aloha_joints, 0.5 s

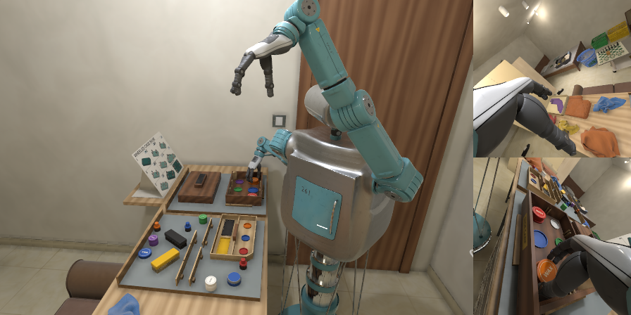R joints -45 17 99 69 83 -102 -100, -130 -604 55, 0 0 -100, 99 11 0, 52, tips 15 12 125, 24 79 126, 7 80 125. L joints 143 -17 -27 25 30 -113 29, 448 7 725, 19 0 -98, -98 0 -19, 96, tips 15 12 123, 21 -106 124, 4 -106 125. Torso joints 388. Base. Camera 927 525 847, -58 -71 -39, -77 64 -1
[2.502, -0.297, -0.468, 0.435, 0.520, -1.971, 0.510, 1.00, 0.015, 0.012, 0.123, 0.021, -0.106, 0.124, 0.004, -0.106, 0.125, -0.793, 0.299, 1.734, 1.212, 1.443, -1.783, -1.737, 0.54, 0.015, 0.012, 0.125, 0.024, 0.079, 0.126, 0.007, 0.080, 0.125, 0.388, 0.000, 0.000, 0.000]

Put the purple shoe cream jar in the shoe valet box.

[2.509, -0.300, -0.468, 0.420, 0.520, -1.965, 0.506, 1.00, 0.015, 0.012, 0.123, 0.021, -0.106, 0.124, 0.004, -0.106, 0.125, -0.824, 0.321, 1.714, 1.419, 1.528, -1.798, -1.514, 0.66, 0.015, 0.008, 0.125, 0.024, 0.085, 0.126, 0.007, 0.086, 0.125, 0.387, 0.000, 0.000, 0.000]
